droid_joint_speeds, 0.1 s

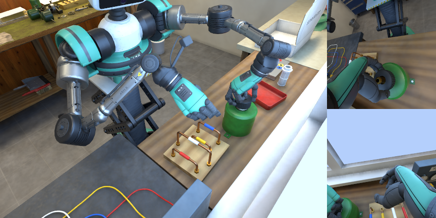R joints 65 37 -38 117 41 -86 91, 566 -73 1103, 28 60 -75, 91 -42 1, 16, tips 15 25 124, 16 70 125, 6 43 75, -10 41 66, -21 39 59. L joints 104 22 -91 55 115 -101 -106, 571 132 1000, 21 16 -97, 76 60 26, 52, tips 13 -13 124, 24 -80 125, 6 -79 125, -9 -40 60, -21 -41 55. Torso joints 238. Base. Camera 796 -479 1544, -53 49 -69, 71 70 -6

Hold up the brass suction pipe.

[-0.01, 0.01, 0.00, 0.01, 0.00, 0.00, 0.00, 0.83, 0.000, 0.000, 0.000, 0.000, 0.000, 0.000, 0.000, 0.000, 0.000, 0.000, 0.000, 0.000, 0.000, 0.000, 0.000, 0.07, 0.43, -0.08, 0.62, -0.09, 0.87, 2.10, 0.61, -0.001, 0.063, 0.031, -0.001, -0.029, 0.010, 0.005, -0.027, 0.010, 0.000, 0.000, -0.014, 0.000, -0.003, -0.011, 0.001, 0.000, 0.000, 0.00]
